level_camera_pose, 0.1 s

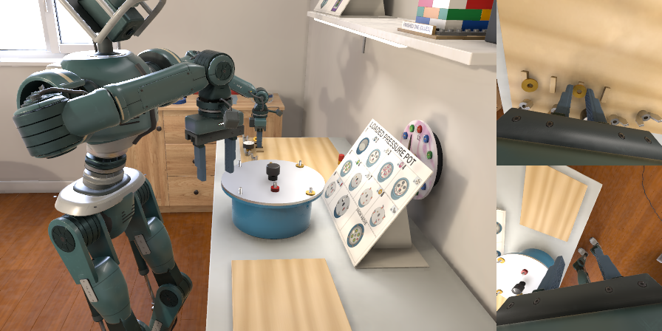R -63 341 777, 0 100 0, -79 0 -62, 58. L 55 606 1677, -1 100 1, 3 1 -100, 25. Base. Camera 635, 1 39 92, 100 -1 0
R484585444500600500421500438058 L514651669499600501503501400025 B500500500

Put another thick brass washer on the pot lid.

L514648669499600501503501400000
